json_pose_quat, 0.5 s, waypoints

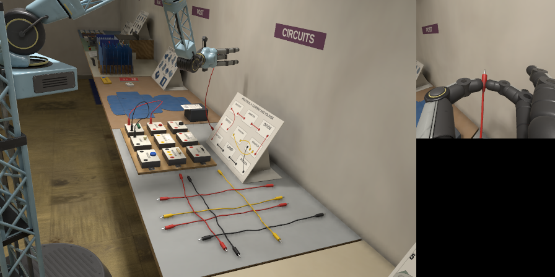R 989 -85 423, 99 15 5, 15 -99 3, 4, tips 0 -17 159, 30 94 176, 0 10 161, -30 94 176. Base. Camera -431 -1201 712, 72 58 -39, 65 -75 8
{"arm": {"position": [0.989, -0.085, 0.423], "rotation": [0.042, -0.688, -0.062, -0.722], "gripper": 0.004, "thumb": [0.000, -0.017, 0.159], "index": [0.030, 0.094, 0.176], "middle": [0.000, 0.010, 0.161], "ring": [-0.030, 0.094, 0.176]}, "base": [0.000, 0.000, 0.000]}

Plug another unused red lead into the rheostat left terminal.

{"arm": {"position": [0.962, -0.052, 0.335], "rotation": [0.075, -0.845, -0.127, -0.514], "gripper": 0.000, "thumb": [0.000, -0.001, 0.148], "middle": [0.000, -0.017, 0.141], "ring": [-0.030, 0.094, 0.177]}}
